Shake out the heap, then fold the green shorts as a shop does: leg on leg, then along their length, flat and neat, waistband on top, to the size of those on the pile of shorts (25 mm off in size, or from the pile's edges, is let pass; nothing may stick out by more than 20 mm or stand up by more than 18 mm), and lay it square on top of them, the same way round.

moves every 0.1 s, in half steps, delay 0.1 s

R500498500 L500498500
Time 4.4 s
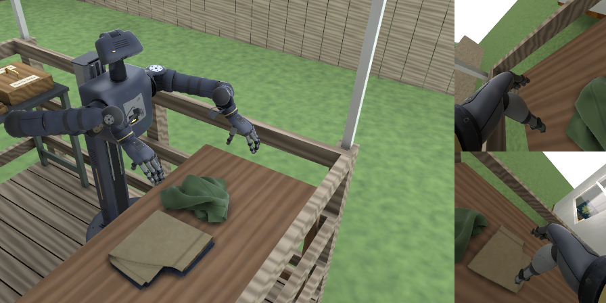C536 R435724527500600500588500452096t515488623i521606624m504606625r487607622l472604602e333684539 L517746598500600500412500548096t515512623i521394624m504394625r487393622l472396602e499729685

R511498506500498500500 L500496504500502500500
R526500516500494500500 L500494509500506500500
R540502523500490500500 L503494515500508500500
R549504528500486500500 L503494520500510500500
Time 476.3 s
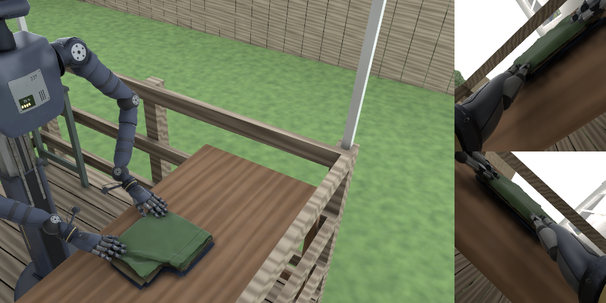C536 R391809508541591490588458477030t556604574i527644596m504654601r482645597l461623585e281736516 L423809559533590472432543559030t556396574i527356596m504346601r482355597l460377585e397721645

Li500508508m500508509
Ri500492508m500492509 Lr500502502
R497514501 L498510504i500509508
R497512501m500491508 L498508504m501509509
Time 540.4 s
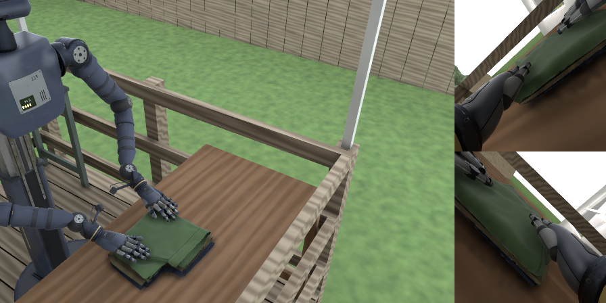C536 R412801503535593490590464476023t556604575i527635606m505648608r482645598l460622585e301733493 L433801552528593478427536558021t556396575i527365605m504356611r482355597l460376584e389725647

R457492514i500508492m500505494 L474484516t500500499i500493493m500494494
R454498514i500507493m500503497e462498498 L469492520i500494494m500493493
R454500514 L468496522m500494493e492492520
R457500514t498501500 L468500522
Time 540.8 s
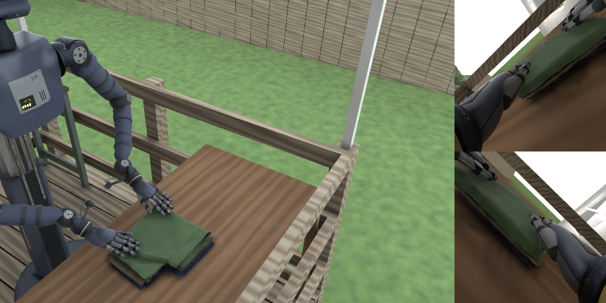C536 R402800506535593490590464476030t557603575i527643597m504654602r482645598l460622585e293732492 L427799557528593478427536559029t555396574i527357597m504348604r483355598l460376584e387723652

R457500514 L472500519
R460504513 L473506517
R463510510t501500500 L478514516
R474516507 L486520509
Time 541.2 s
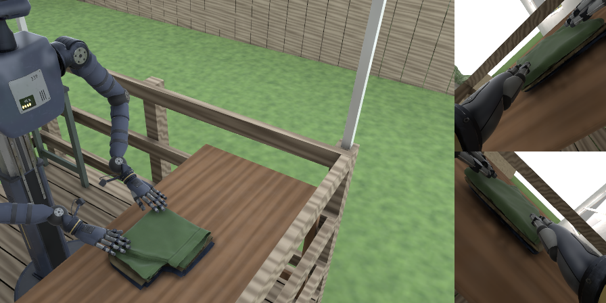C536 R393801508535593490590464476030t556604575i527644597m504654602r482645598l460622585e285732494 L421801561528593478427536559030t556396574i527357597m504347602r483355598l460376584e384723655

R487520504 L495520502
R495522502t499500500 L497518501
R499520502t498501500 L499516502
R499512502 L500508500
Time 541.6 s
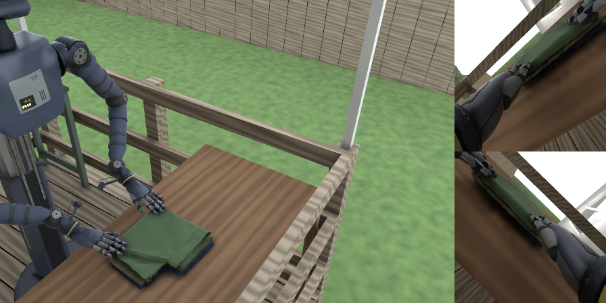C536 R392806509534593490590464476030t557603574i527644597m504654602r482645598l460622585e284733497 L420805561528593478427536559030t556396574i527356597m504347602r483355598l460376584e382724653

Rt500501500
Rt500500499
Rt501500500
hold
R500498500
R500500500t499500500 L499502502
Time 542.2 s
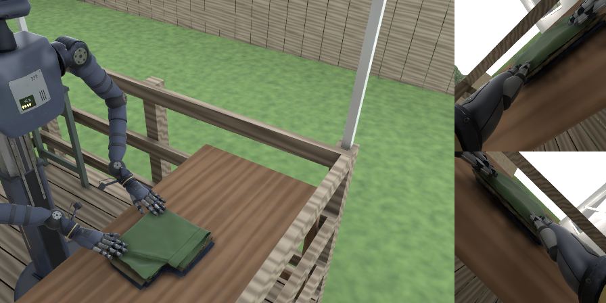C536 R391806509535593490590464476030t557603574i527644597m504654602r482645598l460622585e284733498 L420806561528593478427536559030t556396574i527356597m504347602r483355598l460376584e382724653

R498506499t498501500 L499508502
R498510499t499500500m500499501 L499512502
R498510499 L499514502
R497508501i500499501 L497514501
